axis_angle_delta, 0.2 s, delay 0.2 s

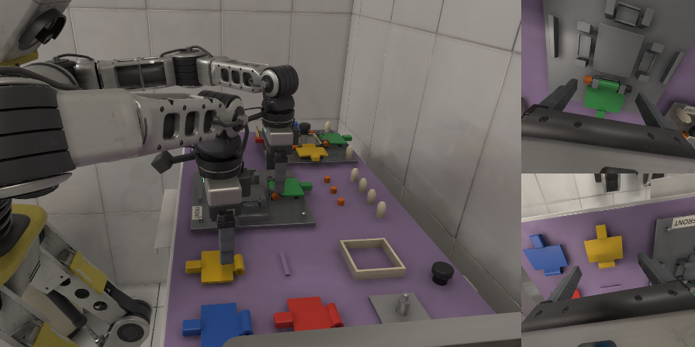R 395 -194 83, 1 5 -100, -10 99 5, 102. L 522 37 71, 0 0 -100, -1 100 0, 105. Base. Camera 378 -732 461, 13 89 -44, 99 -13 3

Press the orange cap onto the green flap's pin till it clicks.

right position: -0.3 -0.3 -2.0; rotation: -0.47 0.11 -0.88 6.4
left position: 0.0 0.0 0.0; rotation: 0.14 0.23 -0.96 1.0
base: 0.0 0.0 0.0
